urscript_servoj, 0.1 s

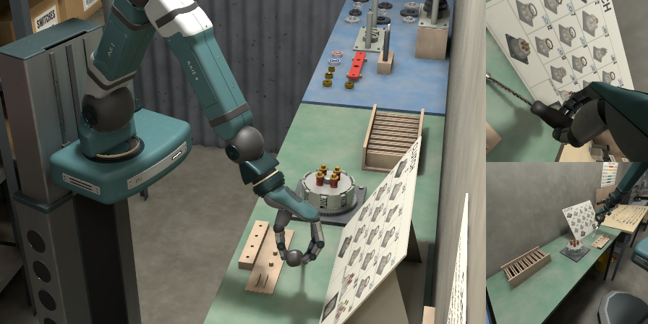R joints 4 21 126 -9 -34, 567 -43 124, 14 -34 -93, 93 38 0, 26, tips 15 24 124, 24 64 126, 7 66 125. Torso joints 663. Base. Camera 1182 -1097 1041, -50 71 -50, 83 56 -2
servoj([0.0724, 0.3642, 2.2034, -0.1603, -0.5865])
rq_move(187)
set_thumb([0.015, 0.024, 0.124])
set_index([0.024, 0.064, 0.126])
set_middle([0.007, 0.066, 0.125])
set_torso([0.663])
set_base([0.000, 0.000, 0.0000])

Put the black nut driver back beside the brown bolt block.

servoj([0.1032, 0.4526, 2.1896, -0.2490, -0.6309])
rq_move(227)
set_thumb([0.016, 0.033, 0.122])
set_index([0.024, 0.059, 0.124])
set_middle([0.007, 0.062, 0.124])
set_base([0.000, 0.000, -0.0003])
